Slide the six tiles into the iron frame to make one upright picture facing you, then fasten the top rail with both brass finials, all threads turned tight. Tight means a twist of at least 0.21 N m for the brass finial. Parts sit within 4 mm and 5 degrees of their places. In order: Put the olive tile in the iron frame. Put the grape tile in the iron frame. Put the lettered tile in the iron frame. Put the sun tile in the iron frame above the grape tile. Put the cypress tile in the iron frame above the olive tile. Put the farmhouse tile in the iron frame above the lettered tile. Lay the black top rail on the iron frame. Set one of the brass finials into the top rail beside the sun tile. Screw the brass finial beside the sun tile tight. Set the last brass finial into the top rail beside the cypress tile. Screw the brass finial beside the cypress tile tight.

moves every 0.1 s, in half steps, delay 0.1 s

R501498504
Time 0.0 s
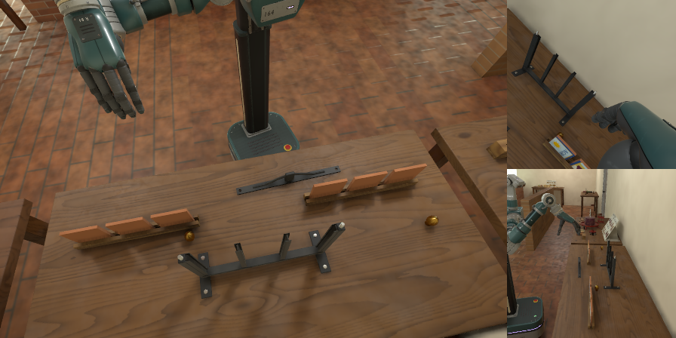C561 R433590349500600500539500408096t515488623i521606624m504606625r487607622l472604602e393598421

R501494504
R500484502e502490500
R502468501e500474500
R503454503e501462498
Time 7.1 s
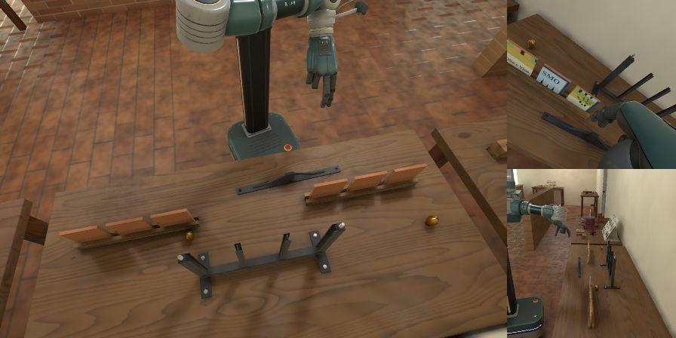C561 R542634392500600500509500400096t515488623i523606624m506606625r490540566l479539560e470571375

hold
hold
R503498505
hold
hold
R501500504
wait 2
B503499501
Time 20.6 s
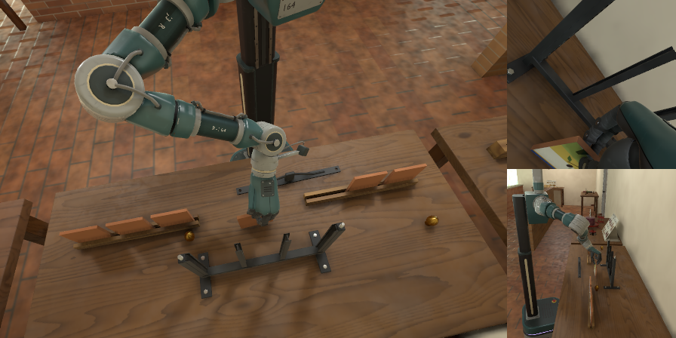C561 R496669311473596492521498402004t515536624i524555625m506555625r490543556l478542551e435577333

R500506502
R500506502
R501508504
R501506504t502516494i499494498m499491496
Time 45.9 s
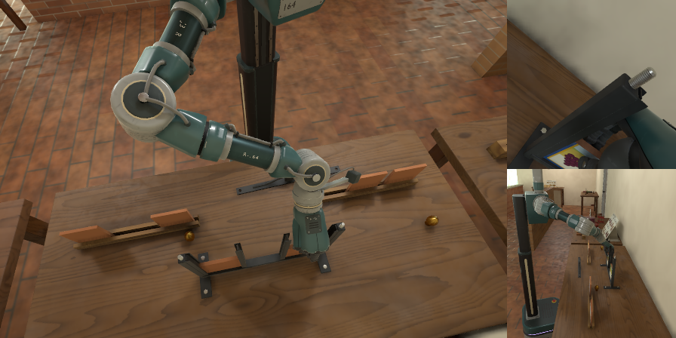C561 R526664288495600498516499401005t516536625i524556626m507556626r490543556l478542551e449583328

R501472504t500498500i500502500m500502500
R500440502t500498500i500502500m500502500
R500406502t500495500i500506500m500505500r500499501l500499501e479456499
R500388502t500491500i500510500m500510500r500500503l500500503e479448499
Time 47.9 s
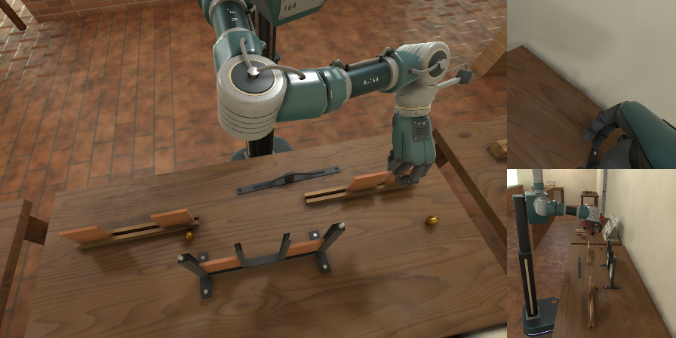C561 R577631324497600499517500401031t515524625i524570626m506570626r490540566l479539560e493572322

R590554561501500496500e593536536
R592552558e595534543
R590556559e590538551
R588558557500498498500e583542556
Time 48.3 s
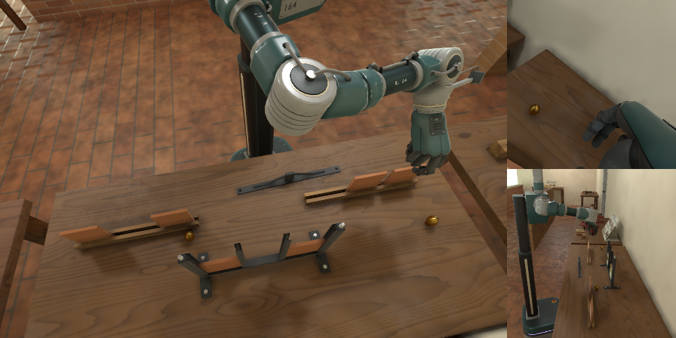C561 R595642335498600500517500401031t515524625i524570626m506570626r490540566l479539560e512579329

R576572552e564572563
R559586540e542596566
R532594523500500498500e516602560
R511590510e497588548
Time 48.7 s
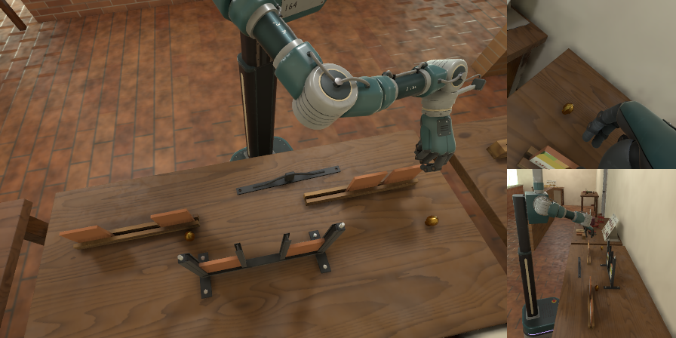C561 R610659345499600501518501402031t515524625i524570626m506570626r490540566l479539560e527598344

R498576500e488570538
R496558499
R498532500
hold
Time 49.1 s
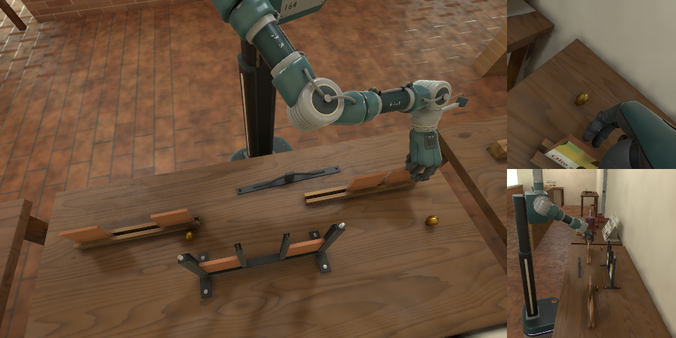C561 R610672345499600500518501402031t515524625i524570626m506570626r490540566l479539560e526607350

hold
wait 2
R498500500
R498500499
hold
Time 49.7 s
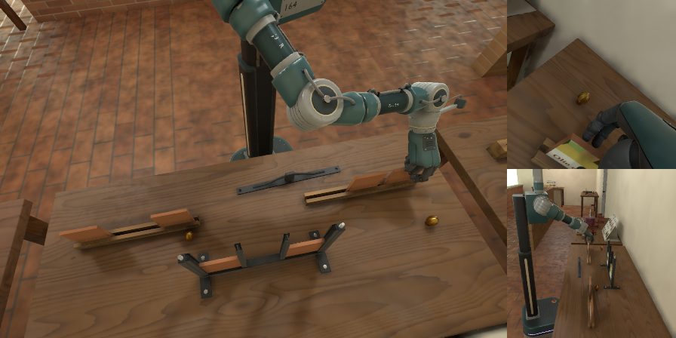C561 R610672344499600500518500402031t515524625i524570626m506570626r490540566l479539560e526608350

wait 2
Rt500507500i500493500m500494500
hold
Rt500507499i500493499m500494499
Rt500506499i500493499m500494499
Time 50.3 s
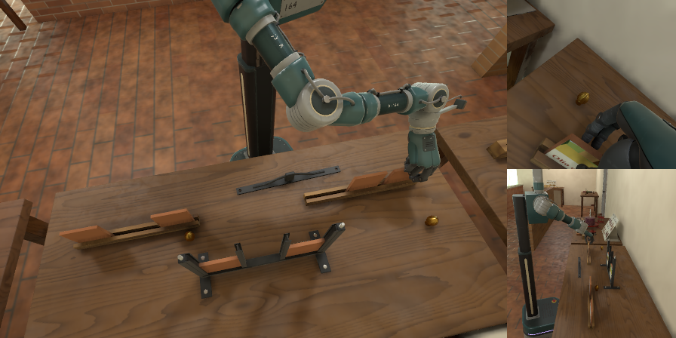C561 R610672344499600500518500402020t515530625i524564626m506565626r490540566l479539560e526608350

Rt500505500i500494500m500494500
hold
Rt500504500i499495500m500495500
Rt500505500i499494500m500495500
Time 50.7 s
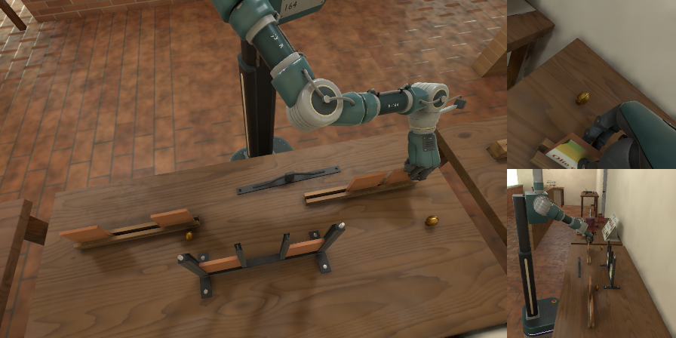C561 R610672344499600500518500402009t515534625i524558626m506559626r490540566l479539560e526608350

Rt500501500i500499500m500495500
Rt500505498i500497499m500499499
Rt501512496i499495498m500497498r500500498l500500498
Rt501518493i498492496m500494496r500500497
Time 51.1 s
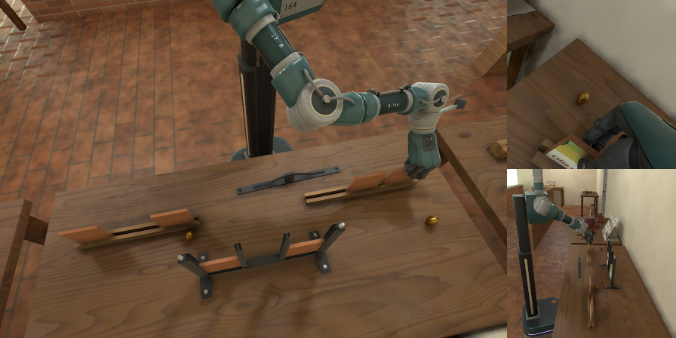C561 R610672344499600500518500402006t515535625i524556626m506556626r490540566l479539560e526608350

R499490502t502519493i498491496m500492496r500500497l501500497
R499472502i498490496r500500497
R500450502m499492496r500500497l501501497
R500436502r500500497
